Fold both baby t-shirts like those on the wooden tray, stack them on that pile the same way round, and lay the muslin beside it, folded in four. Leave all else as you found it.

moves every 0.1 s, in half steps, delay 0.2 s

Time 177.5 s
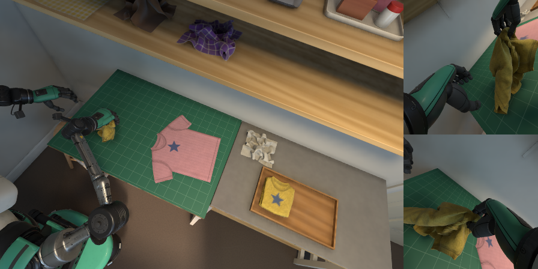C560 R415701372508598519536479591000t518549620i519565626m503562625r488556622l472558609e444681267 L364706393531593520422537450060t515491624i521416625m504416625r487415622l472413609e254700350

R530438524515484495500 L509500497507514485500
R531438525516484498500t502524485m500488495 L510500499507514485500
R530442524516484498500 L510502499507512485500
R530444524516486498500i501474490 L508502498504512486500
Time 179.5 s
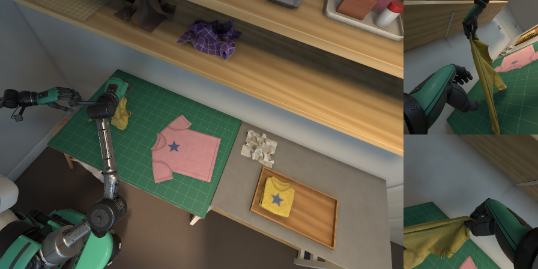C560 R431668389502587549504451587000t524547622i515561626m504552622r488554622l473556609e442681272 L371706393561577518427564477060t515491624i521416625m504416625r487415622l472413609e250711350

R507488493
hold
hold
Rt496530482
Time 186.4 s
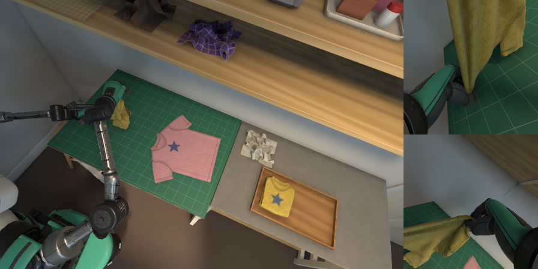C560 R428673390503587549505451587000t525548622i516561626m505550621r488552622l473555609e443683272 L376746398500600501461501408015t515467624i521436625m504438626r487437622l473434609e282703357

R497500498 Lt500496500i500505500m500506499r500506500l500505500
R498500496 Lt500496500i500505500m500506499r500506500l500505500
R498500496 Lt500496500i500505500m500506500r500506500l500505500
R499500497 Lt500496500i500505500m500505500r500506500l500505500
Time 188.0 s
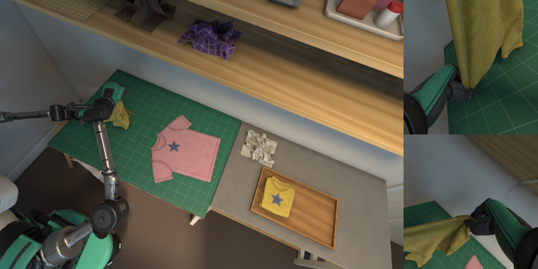C560 R426675390503587549505451587000t525549621i516561626m505550621r488552622l473555609e444683272 L376746398500600501461501408000t515457624i521450625m502451627r487453621l472451609e282703357

L501484498i497522489
L499482497498500499500
L502482497
L502480497
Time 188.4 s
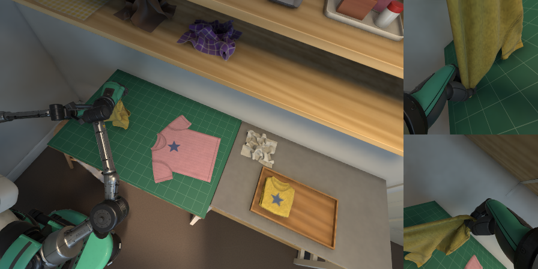C560 R426675390503587549505451587000t525549621i516561626m505550621r488552622l473555609e444683272 L376745398500600500461500408000t515457624i522450626m504450627r487453621l472451609e282703357

L503478495
L503474495
L505472496
L505470496
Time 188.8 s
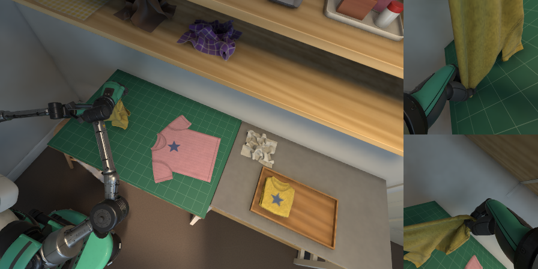C560 R426675391503587548505451587000t525549621i516561626m505550621r488552622l473555609e443683272 L375744398500600499461499408000t515457624i521449626m504450627r487453621l472451609e282703357

L506470494503500499500
L507468493
L507464493e505480496
L507464493
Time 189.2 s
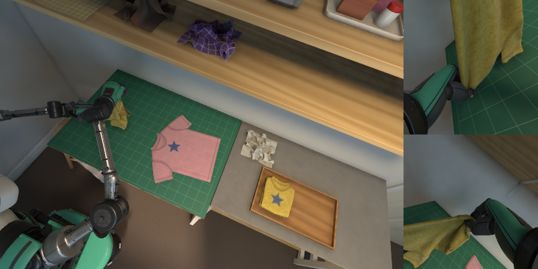C560 R426675391503587548505452587000t525549621i516561626m505550621r488552622l473555609e443683272 L375742399499600499461499408000t515457624i521449626m504449628r487453621l472451609e282702357

L509468494t506462477
hold
hold
hold
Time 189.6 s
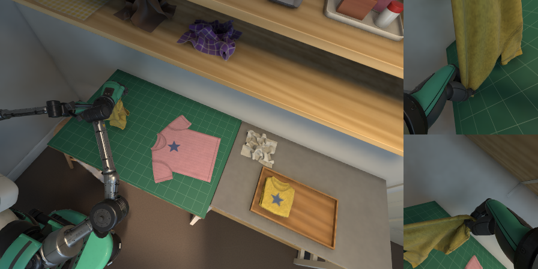C560 R426675391503587548505452587000t525549621i516561626m505550621r488552622l473555609e443683272 L375741399499600499461499408000t515457624i521449626m504448629r487453621l472451609e282700357

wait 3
R496496495 L504476493
R487496498 L499482494
R478498500 L492488497503502495500
R476500501 L487492498
R471502505 L482498502
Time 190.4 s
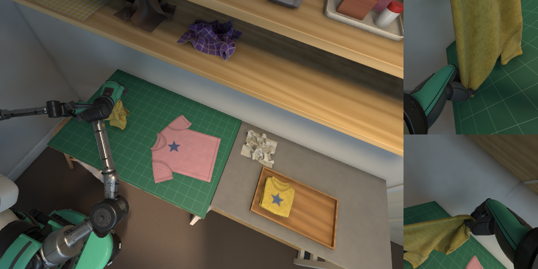C560 R425675391503587548506451587000t525549621i516561626m505550621r488552622l473555609e443683272 L374741399499600499461499408000t515457624i521449626m504448629r487453621l472451609e281701357

R468502505e490490508 L478502505
R467502507e489490510 L473506509
R464500508e488492511 L470508509
R465502510e487494513 L467508510
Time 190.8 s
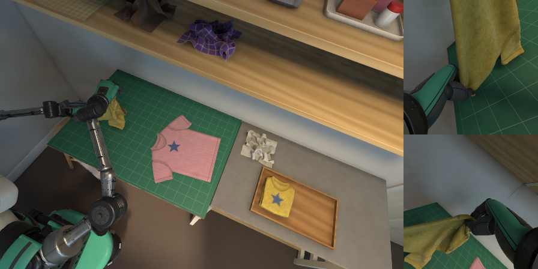C560 R419676393503587548506451587000t525549621i515561626m505550621r488552622l473555609e442682274 L371742399502600500460501408000t515457624i521449626m504448628r487453621l472451609e277702357

R467502510 L469504511
R471500508500498500500 L472502510
R473500504 L473498509
R476500504 L476496508
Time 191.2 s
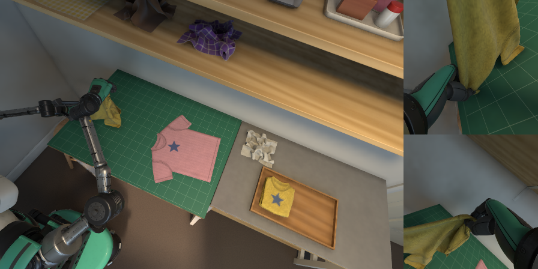C560 R412677395503587548506451587000t525549621i515561626m505550621r488552622l473555609e439680277 L365744401501600500460501408000t515456624i521449626m504448628r487453621l472451609e272704356

R478498505 L477494509502498501500m501517490
R484496502 L480494509
Li497524488
hold
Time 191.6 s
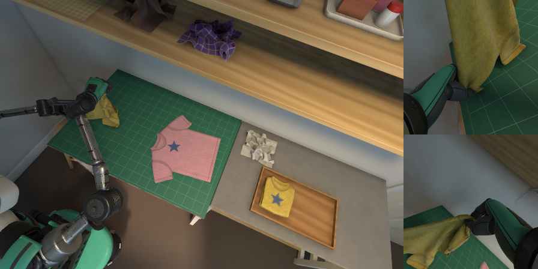C560 R408678396502588548505452587000t525549621i515561626m505550621r488552622l473555609e437680279 L362745402502600500460501408000t516456624i522449626m504448628r487453621l472451609e269704356

hold
R497496498
hold
R494494498
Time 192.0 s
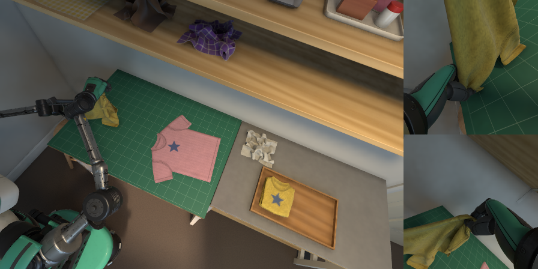C560 R407678396502588548505452587000t525549621i515561626m505550621r488552622l473555609e437680279 L362745403502600500460501408000t516456624i522448626m504448628r487453621l472451609e269705356

R492494497
hold
hold
hold
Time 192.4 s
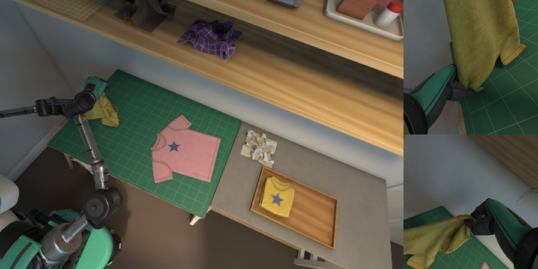C560 R407678397502588548505452587000t525549621i515561626m505550621r488552622l473555609e437680279 L362745403502600500460501408000t517456624i522448626m504448628r487453621l472451609e268705356

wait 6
L484492506
L480492509
L477494509
L475494510
L474494511
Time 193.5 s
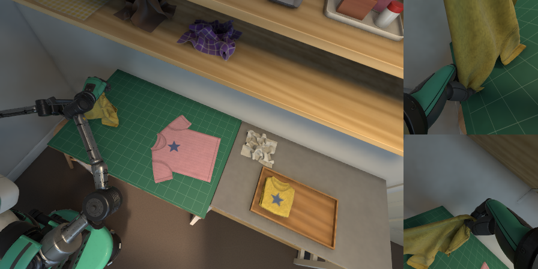C560 R407678396502588548505452587000t525549621i515561626m505550621r488552622l473555609e437680279 L362745403502600500460501408000t517456624i522448626m504449628r487453621l472451609e268705356

L472496513
L471496515
L470496514
L470496514
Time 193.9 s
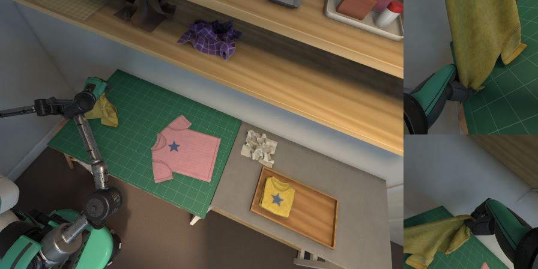C560 R407678396502588548505452587000t525549621i515561626m505550621r488552622l473555609e437680279 L360745403502600500460501408000t518455624i522447626m504450628r487453621l472451609e267705355

L471496512
L472498513e484494495
L471498515
L470498514
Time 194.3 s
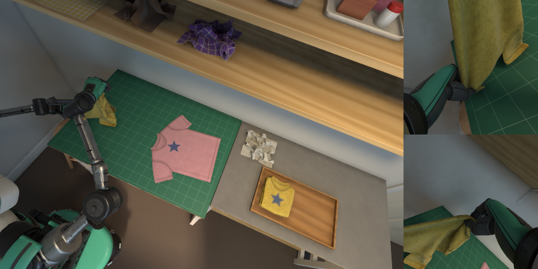C560 R407678396502588548505452587000t525549621i515561626m505550621r488552622l473555609e437680279 L358746404502600500460501408000t518455624i522447626m504450627r487453621l472451609e265706355

L470500514
L470500514
L470500514
hold
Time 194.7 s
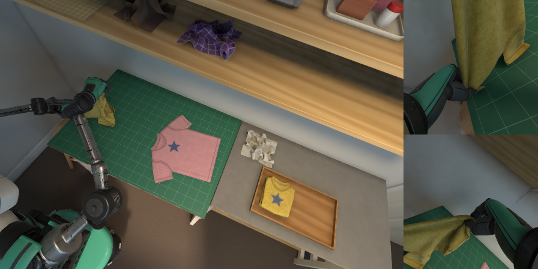C560 R407678396502588548505452587000t525549621i516561626m505550621r488552622l473555609e437680279 L356746405502600500460501408000t519455624i522447626m504450627r487453621l472451609e263705355

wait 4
L480500509
hold
hold
R492492502 L475500513
R483492504 L470500514
